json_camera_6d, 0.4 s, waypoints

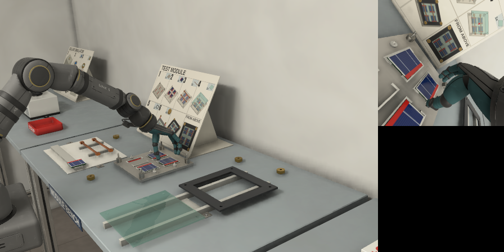R -71 93 1450, 19 97 14, 84 -23 49, 57, tips 13 4 105, 18 74 105, 3 74 105. Base. Camera 565, -8 -95 -30
{"arm": {"position": [-0.071, 0.093, 1.450], "rotation": [-0.511, -0.021, 0.859, 0.839, -0.231, 0.493], "gripper": 0.057, "thumb": [0.013, 0.004, 0.105], "index": [0.018, 0.074, 0.105], "middle": [0.003, 0.074, 0.105]}, "base": [0.000, 0.000, 0.000]}

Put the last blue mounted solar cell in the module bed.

{"arm": {"position": [-0.170, 0.067, 1.453], "rotation": [-0.521, -0.079, 0.850, 0.839, -0.228, 0.494], "gripper": 0.057, "thumb": [0.013, 0.004, 0.105], "index": [0.018, 0.074, 0.105], "middle": [0.003, 0.074, 0.105]}, "base": [0.000, 0.000, 0.000]}
